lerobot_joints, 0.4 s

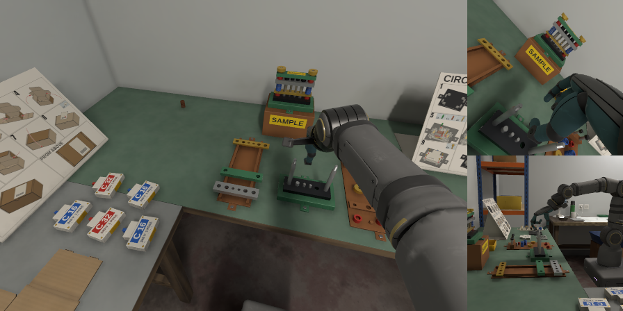R joints 1 -11 14 111 -9 39 19, 470 91 953, 9 2 -100, 100 -1 9, 22, tips 14 17 97, 13 65 100, 6 37 62. Torso joints 368. Base. Camera 20 178 1345, 71 17 -69, 23 -97 0
{"j1.pos": 1.1, "j2.pos": -11.0, "j3.pos": 13.8, "j4.pos": 110.9, "j5.pos": -9.1, "j6.pos": 38.7, "j7.pos": 19.1, "grip.pos": 27, "thumb_x.pos": 14.5, "thumb_y.pos": 16.7, "thumb_z.pos": 97.2, "index_x.pos": 12.6, "index_y.pos": 65.4, "index_z.pos": 100.3, "middle_x.pos": 5.5, "middle_y.pos": 36.8, "middle_z.pos": 61.9, "t1.pos": 368.1, "forward.pos": 0.0, "left.pos": 0.0, "turn_left.pos": 0.0}

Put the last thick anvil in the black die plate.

{"j1.pos": 1.1, "j2.pos": -11.0, "j3.pos": 13.8, "j4.pos": 110.9, "j5.pos": -9.1, "j6.pos": 38.7, "j7.pos": 19.1, "grip.pos": 73, "thumb_x.pos": 12.7, "thumb_y.pos": -10.3, "thumb_z.pos": 102.9, "index_x.pos": 13.3, "index_y.pos": 89.2, "index_z.pos": 103.3, "middle_x.pos": 5.5, "middle_y.pos": 37.0, "middle_z.pos": 61.5, "t1.pos": 368.0, "forward.pos": -0.1, "left.pos": 0.0, "turn_left.pos": 0.0}
